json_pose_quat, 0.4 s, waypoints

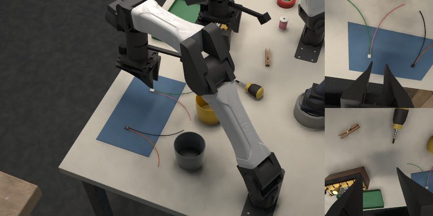R 269 -93 921, -1 -2 -100, 1 100 -3, 75. L 431 106 881, 6 0 -100, 1 100 0, 28. Camera 48 822 1787, 28 -55 -79, -92 -39 -5
{"right": {"position": [0.269, -0.093, 0.921], "rotation": [0.004, -0.005, -1.000, 0.012], "gripper": 0.075}, "left": {"position": [0.431, 0.106, 0.881], "rotation": [0.028, 0.005, 1.000, 0.002], "gripper": 0.028}}

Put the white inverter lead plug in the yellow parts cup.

{"left": {"position": [0.456, 0.079, 0.833], "rotation": [0.041, -0.002, 0.999, 0.005]}}
